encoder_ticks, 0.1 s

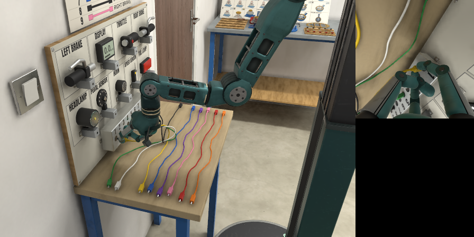R joints -20 17 85 -1 -100 21, 553 135 898, 67 -1 -75, 75 -2 67, 21, tips 0 29 106, 12 7 151, -12 7 151. Torso joints 778. Base. Camera 116 970 1511, 25 -83 -50, -96 -29 0
1818,2242,3015,2041,905,2291,21,0,29,106,12,7,151,-12,7,151,778,0,0,2048

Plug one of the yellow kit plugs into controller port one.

1821,2251,3001,2042,910,2288,7,0,29,106,-1,-1,143,1,-1,144,778,0,0,2048
